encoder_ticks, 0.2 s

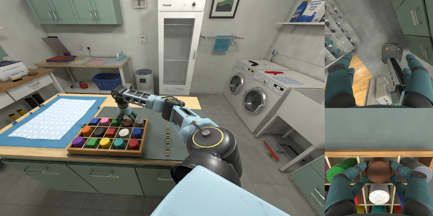R joints 62 46 -55 66 -113 94 -18, 565 -377 65, 0 0 -100, -86 -50 0, 51, tips 19 -34 131, 19 33 131, -19 34 131, -19 -33 131. L joints 134 67 -103 112 -63 109 -42, 383 286 339, 0 0 -100, 0 -100 0, 112, tips 19 66 131, 19 -66 131, -19 -66 131, -19 66 131. Torso joints 732. Base. Head -57 38. Camera 100 -73 584, 42 -66 -62, -84 -54 0
2749,2573,1426,2794,759,3117,1847,51,19,-34,131,19,33,131,-19,34,131,-19,-33,131,3578,2809,874,3319,1330,3290,1565,112,19,66,131,19,-66,131,-19,-66,131,-19,66,131,732,0,0,2048,1395,2483

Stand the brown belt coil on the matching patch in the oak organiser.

2784,2582,1435,2814,769,3164,1855,51,19,-34,131,19,33,131,-19,34,131,-19,-33,131,3578,2809,874,3319,1330,3290,1565,112,19,66,131,19,-66,131,-19,-66,131,-19,66,131,732,0,0,2048,1396,2483
